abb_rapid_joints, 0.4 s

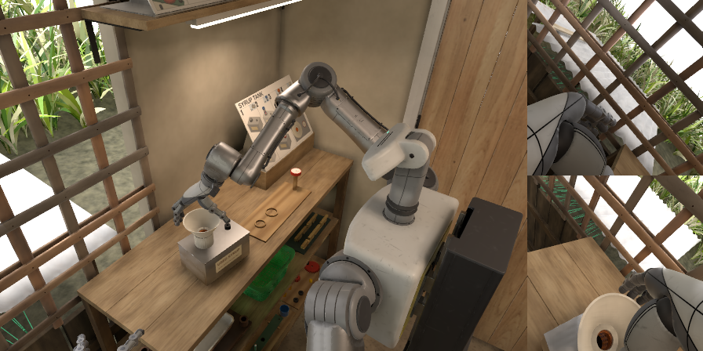R joints 124 29 -104 110 88 -50 84, 553 139 998, -16 -7 -98, 89 42 -17, 104, tips 7 -26 126, 25 126 126, 6 125 127, -12 126 124. L joints -25 43 43 135 72 -49 83, 448 517 986, 66 -72 -21, -70 -70 16, 104, tips 9 10 133, 25 -112 135, 7 -113 135, -11 -113 131. Torso joints 622. Base. Camera -96 691 1728, 51 -66 -56, -79 -61 1
T_ROB_R: MoveAbsJ [123.8,28.9,-103.7,109.6,87.6,-49.7,84.1], vmax, fine, tool0;
T_ROB_R: g_MoveTo 103.7;
T_ROB_R: Set_thumb [6.9,-25.7,125.7];
T_ROB_R: Set_index [25.1,126.0,126.2];
T_ROB_R: Set_middle [6.5,125.4,127.3];
T_ROB_R: Set_ring [-11.9,125.8,123.6];
T_ROB_L: MoveAbsJ [-25.5,43.2,42.7,135.2,72.1,-49.3,83.5], vmax, fine, tool0;
T_ROB_L: g_MoveTo 103.7;
T_ROB_L: Set_thumb [8.8,9.9,133.1];
T_ROB_L: Set_index [24.9,-112.5,134.8];
T_ROB_L: Set_middle [6.5,-112.5,135.3];
T_ROB_L: Set_ring [-11.4,-113.2,131.3];
Set_torso [622.3];
Set_base [0.0,0.0,0.0];

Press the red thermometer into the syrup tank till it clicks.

T_ROB_R: MoveAbsJ [125.1,29.8,-101.7,108.5,91.2,-51.5,81.1], vmax, fine, tool0;
T_ROB_R: Set_thumb [6.8,-24.2,126.3];
T_ROB_R: Set_index [25.0,125.9,126.4];
T_ROB_R: Set_middle [6.6,126.0,127.1];
T_ROB_R: Set_ring [-11.8,126.0,123.7];
T_ROB_L: MoveAbsJ [-25.5,43.2,42.7,135.2,72.0,-49.3,83.5], vmax, fine, tool0;
Set_base [0.1,-0.1,0.0];
